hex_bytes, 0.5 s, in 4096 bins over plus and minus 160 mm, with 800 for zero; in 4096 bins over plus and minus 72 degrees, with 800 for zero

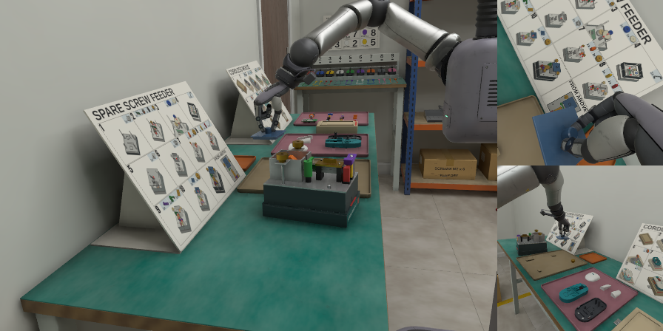R 37 224 1016, 0 100 -1, -100 0 -5, 3, tips 12 29 105, 13 53 106, 5 37 56, -8 35 49. Base. Camera 369, -2 30 95, 100 6 0

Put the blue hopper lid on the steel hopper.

D987286448058067CEFFF800800800800800800800800800800800800800800800
